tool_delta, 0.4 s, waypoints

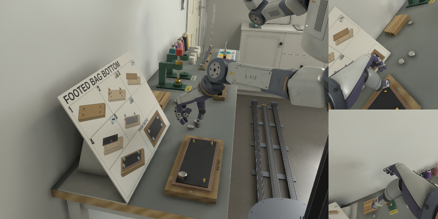R 119 56 1393, -53 57 -62, -71 11 70, 96, tips 15 -12 123, 21 106 124, 4 106 125, -13 107 122, -28 104 102. L 93 445 842, 1 100 -1, 81 -1 -58, 33, tips 15 -23 124, 24 -70 125, 6 -70 125, -10 -40 66, -21 -39 60. Base. Camera 515, 1 43 90, 100 -2 0

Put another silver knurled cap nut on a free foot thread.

R500500500500500500500 L561467519501500442501t500501500i500500500m500499500r500499499l500500500
